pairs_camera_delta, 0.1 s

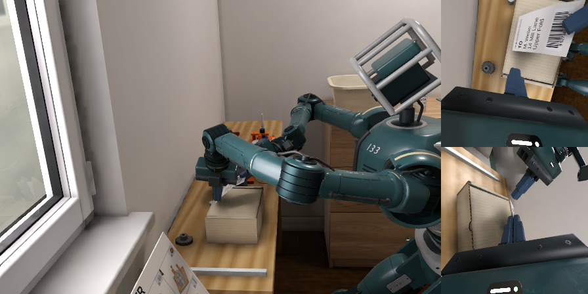R 72 86 1371, -75 55 -36, -52 -83 -20, 0. L -8 137 1303, 0 77 64, 98 12 -14, 0. Base. Camera 1484, -7 -95 -32

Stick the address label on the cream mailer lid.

R: position x=+0 y=+4 z=+1 rotation rx=+0.0 ry=-0.1 rz=+0.0 grip=-1 | L: position x=+0 y=+0 z=+0 | base forward=+0 left=+0 turn_left=+0.0
